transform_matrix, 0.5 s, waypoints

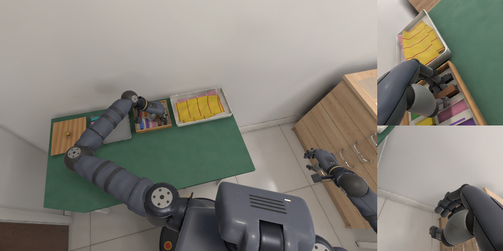R 442 -300 111, 17 4 -99, 95 25 17, 25, tips 15 27 125, 21 67 125, 4 67 125, -12 67 121, -28 69 109. L 472 421 27, 0 0 -100, -52 85 0, 10, tips 15 -34 124, 24 -59 125, 6 -59 125, -10 -42 56, -22 -42 51. Base. Camera 20 145 924, 46 11 -88, 30 -95 3
right matrix: -0.253 0.953 0.167 0.442 0.968 0.249 0.041 -0.300 -0.003 0.171 -0.985 0.111; gripper: 0.025; thumb: 0.015 0.027 0.125; index: 0.021 0.067 0.125; middle: 0.004 0.067 0.125; ring: -0.012 0.067 0.121; little: -0.028 0.069 0.109
left matrix: -0.851 -0.525 0.000 0.472 -0.525 0.851 0.002 0.421 -0.001 0.002 -1.000 0.027; gripper: 0.010; thumb: 0.015 -0.034 0.124; index: 0.024 -0.059 0.125; middle: 0.006 -0.059 0.125; ring: -0.010 -0.042 0.056; little: -0.022 -0.042 0.051
base: 0.000 0.000 0.000

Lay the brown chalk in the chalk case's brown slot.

right matrix: -0.253 0.953 0.166 0.442 0.968 0.249 0.040 -0.300 -0.003 0.171 -0.985 0.111; thumb: 0.015 0.026 0.124
left matrix: -0.851 -0.525 -0.002 0.471 -0.525 0.851 0.002 0.421 0.000 0.003 -1.000 0.026; gripper: 0.016; thumb: 0.015 -0.032 0.124; index: 0.024 -0.062 0.125; middle: 0.006 -0.062 0.125; ring: -0.010 -0.041 0.056; little: -0.021 -0.042 0.051
